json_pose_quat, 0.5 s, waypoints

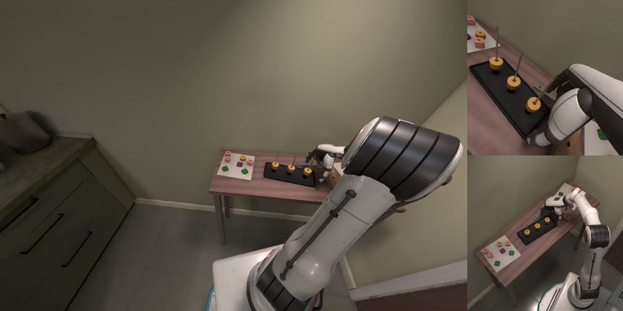R 462 -384 79, 1 16 -99, 100 -7 0, 76, tips 21 0 177, 21 133 179, 9 62 105, -14 57 94, -30 56 84. Base. Camera 22 137 683, 71 -15 -69, -21 -98 0
{"arm": {"position": [0.462, -0.384, 0.079], "rotation": [0.055, -0.729, -0.680, -0.058], "gripper": 0.076, "thumb": [0.021, 0.000, 0.177], "index": [0.021, 0.133, 0.179], "middle": [0.009, 0.062, 0.105], "ring": [-0.014, 0.057, 0.094], "little": [-0.030, 0.056, 0.084]}, "base": [0.000, 0.000, 0.000]}

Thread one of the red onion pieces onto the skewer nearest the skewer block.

{"arm": {"position": [0.419, -0.482, 0.081], "rotation": [0.026, -0.757, -0.652, -0.031], "gripper": 0.047, "thumb": [0.021, 0.020, 0.176], "index": [0.021, 0.113, 0.178], "middle": [0.008, 0.062, 0.105], "ring": [-0.014, 0.057, 0.093]}}
